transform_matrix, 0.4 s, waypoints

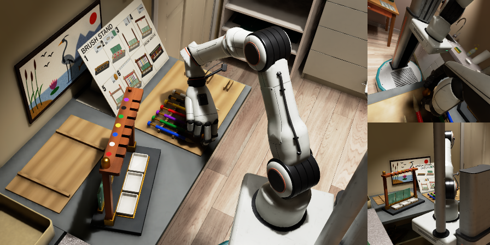R 358 -270 933, 0 -1 -100, -51 86 -1, 32, tips 22 40 176, 34 93 178, 9 93 178, -14 57 94, -30 55 84. Base. Camera 221 838 2159, 13 -67 -73, -96 -26 7
matrix: -0.858 -0.513 0.004 0.358 -0.513 0.858 -0.005 -0.270 -0.001 -0.006 -1.000 0.933; gripper: 0.032; thumb: 0.022 0.040 0.176; index: 0.034 0.093 0.178; middle: 0.009 0.093 0.178; ring: -0.014 0.057 0.094; little: -0.030 0.055 0.084
base: 0.000 0.000 0.000

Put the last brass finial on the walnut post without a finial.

gripper: 0.020; thumb: 0.022 0.045 0.176; index: 0.034 0.084 0.177; middle: 0.009 0.086 0.178; ring: -0.014 0.057 0.093
